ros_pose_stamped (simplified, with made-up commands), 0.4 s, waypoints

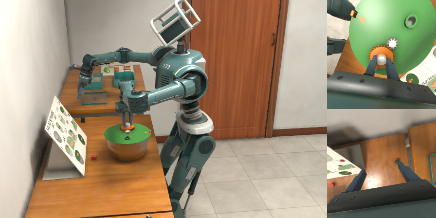R 552 -277 219, 35 -3 -94, -10 -100 0, 90. L 334 55 154, 0 1 -100, 98 21 0, 26. Base. Camera 641 1868 1007, -25 -89 -39, -96 27 0
right_pose: {position: {x: 0.5525, y: -0.2773, z: 0.2189}, orientation: {x: 0.983, y: -0.047, z: 0.176, w: 0.008}}
right_gripper: {position: 0.0903}
left_pose: {position: {x: 0.3337, y: 0.0549, z: 0.1544}, orientation: {x: -0.627, y: -0.779, z: -0.003, w: 0.005}}
left_gripper: {position: 0.0260}
base: {forward: 0.0000, left: 0.0000, turn_left: 0.000}

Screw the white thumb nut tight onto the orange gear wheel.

right_pose: {position: {x: 0.5524, y: -0.2773, z: 0.2187}, orientation: {x: 0.983, y: -0.047, z: 0.176, w: 0.008}}
left_pose: {position: {x: 0.3334, y: 0.0539, z: 0.1551}, orientation: {x: -0.626, y: -0.780, z: -0.003, w: 0.005}}
left_gripper: {position: 0.0413}
base: {forward: 0.0002, left: -0.0004, turn_left: 0.001}
